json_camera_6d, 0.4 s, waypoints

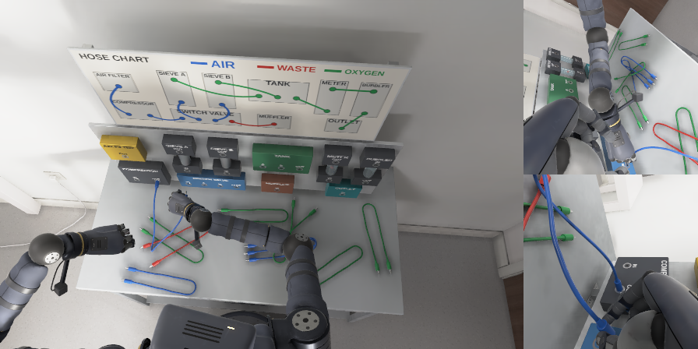R -279 91 1405, 7 -29 95, -100 -9 4, 2, tips 15 35 124, 16 58 126, 6 45 63, -10 43 56, -22 42 51. L -395 188 1095, 1 0 100, -100 1 1, 19, tips 16 -23 124, 16 -71 125, 6 -43 74, -10 -41 66, -22 -39 59. Base. Camera 1442, -1 -42 -91
{"right": {"position": [-0.279, 0.091, 1.405], "rotation": [-0.072, 0.953, 0.295, -0.995, -0.088, 0.042], "gripper": 0.002, "thumb": [0.015, 0.035, 0.124], "index": [0.016, 0.058, 0.126], "middle": [0.006, 0.045, 0.063], "ring": [-0.010, 0.043, 0.056], "little": [-0.022, 0.042, 0.051]}, "left": {"position": [-0.395, 0.188, 1.095], "rotation": [0.005, 1.000, 0.001, -1.000, 0.005, 0.007], "gripper": 0.019, "thumb": [0.016, -0.023, 0.124], "index": [0.016, -0.071, 0.125], "middle": [0.006, -0.043, 0.074], "ring": [-0.010, -0.041, 0.066], "little": [-0.022, -0.039, 0.059]}, "base": [0.000, 0.000, 0.000]}

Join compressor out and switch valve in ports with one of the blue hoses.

{"right": {"position": [-0.282, 0.085, 1.446], "rotation": [-0.071, 0.953, 0.294, -0.995, -0.087, 0.043], "gripper": 0.000, "thumb": [0.016, 0.051, 0.118], "index": [0.019, 0.042, 0.120], "middle": [0.006, 0.044, 0.063], "ring": [-0.010, 0.043, 0.056], "little": [-0.021, 0.042, 0.051]}, "left": {"position": [-0.395, 0.188, 1.095], "rotation": [0.005, 1.000, 0.001, -1.000, 0.005, 0.007], "gripper": 0.019, "thumb": [0.015, -0.023, 0.124], "index": [0.015, -0.071, 0.125], "middle": [0.006, -0.043, 0.074], "ring": [-0.010, -0.040, 0.066], "little": [-0.022, -0.039, 0.059]}, "base": [0.000, 0.000, 0.000]}
